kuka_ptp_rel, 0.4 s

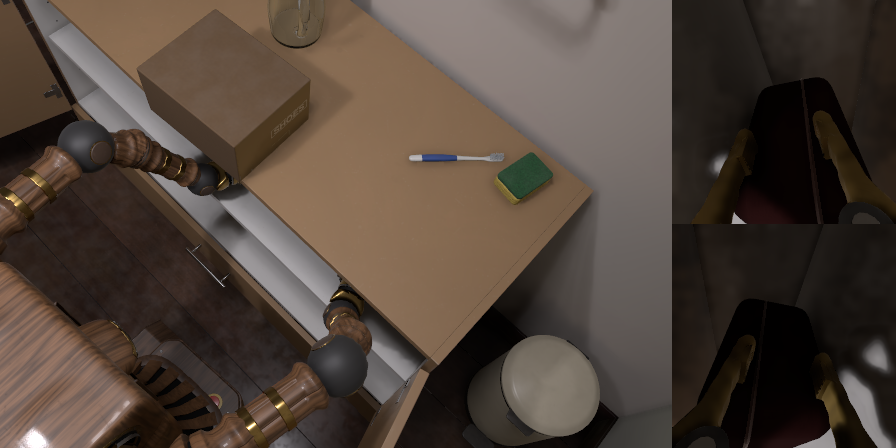R joints 95 16 21 79 -29 59 -99, 680 -181 642, 95 28 -12, -13 1 -99, 62. L joints 92 8 23 67 -34 51 -94, 708 109 643, 91 -41 -12, 13 -1 99, 63. Torso joints 161. Camera 163 -381 1846, 36 22 -91, 64 -76 7

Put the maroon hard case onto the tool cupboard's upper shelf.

R: PTP_REL {A1 0.80, A2 1.79, A3 -0.83, A4 1.27, A5 0.46, A6 0.30, A7 0.12}
R: GRIP(68.8)
L: PTP_REL {A1 0.83, A2 2.26, A3 -0.54, A4 0.99, A5 -0.69, A6 -0.17, A7 0.34}
L: GRIP(68.7)
